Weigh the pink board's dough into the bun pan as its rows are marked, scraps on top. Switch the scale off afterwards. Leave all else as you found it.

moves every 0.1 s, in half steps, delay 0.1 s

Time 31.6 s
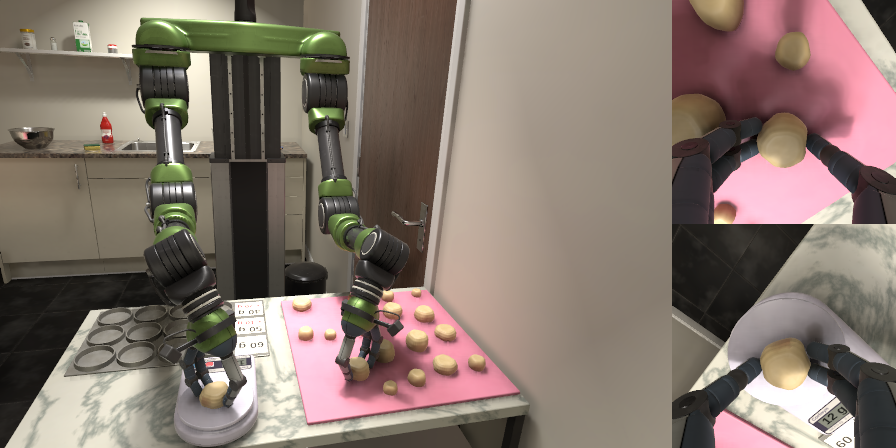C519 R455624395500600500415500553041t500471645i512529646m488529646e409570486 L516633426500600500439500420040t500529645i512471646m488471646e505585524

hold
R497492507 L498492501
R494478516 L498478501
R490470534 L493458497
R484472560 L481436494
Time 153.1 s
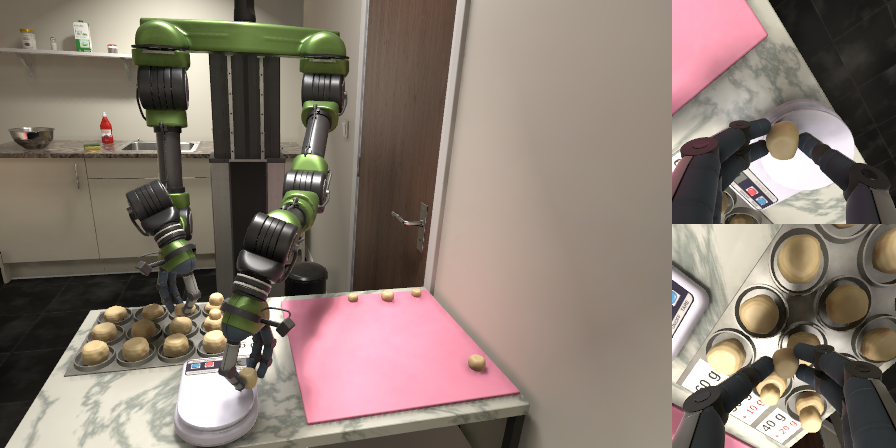C519 R419619456500600499416501554018t500482646i512517647m488518647e387601539 L465618398500600501454500411024t500521645i512479647m488479647e484563501

R487544526 L435526484
R495538511 L468532493
R501524504 L493526500
hold
hold
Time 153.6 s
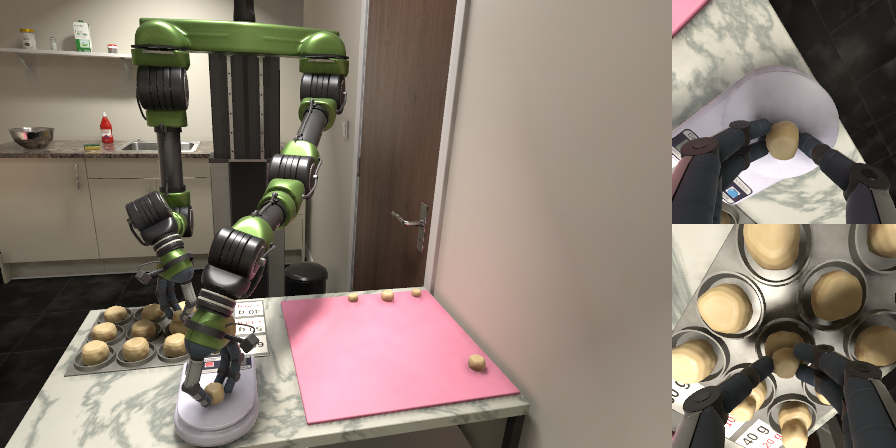C519 R417626460500600500416500554018t500482646i512517647m488518647e385601549 L454624395500600500454500411024t500521645i512479647m488479647e477553495

L501498504
hold
hold
hold
hold
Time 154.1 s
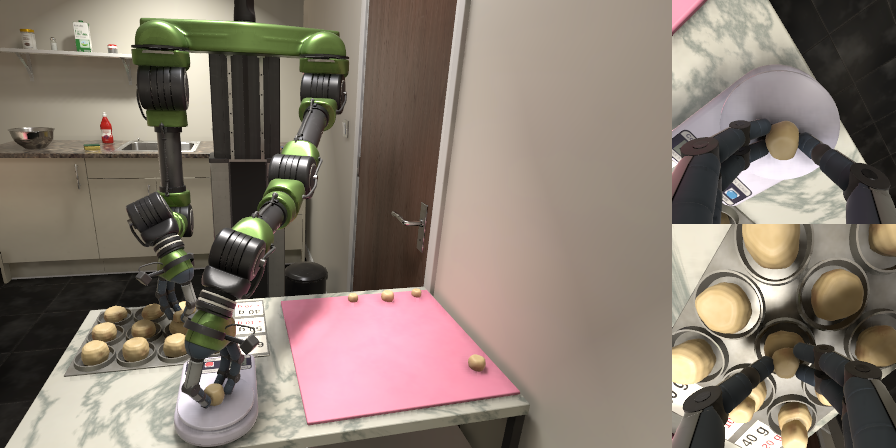C519 R417627460500600500416500554018t500482646i512517647m488518647e385601549 L454624395500600500454500411024t500521645i512479647m488479647e477553495

R504498502 L503496505
L505496507
hold
L503498505
hold
